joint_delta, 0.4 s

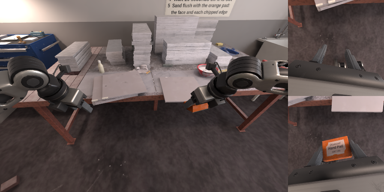R joints 101 67 -103 127 72 -67 49, 431 -227 1002, 41 11 -90, 26 -97 0, 73. L joints 50 57 -44 125 66 -95 39, 425 229 1001, 33 -9 -94, -26 -97 0, 55. Torso joints 444. Base. Head -2 42. Camera 122 -3 1324, 75 -3 -66, -4 -100 0

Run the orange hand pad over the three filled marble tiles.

R499497500496501501499498 L501499499497500500498500 B548503565
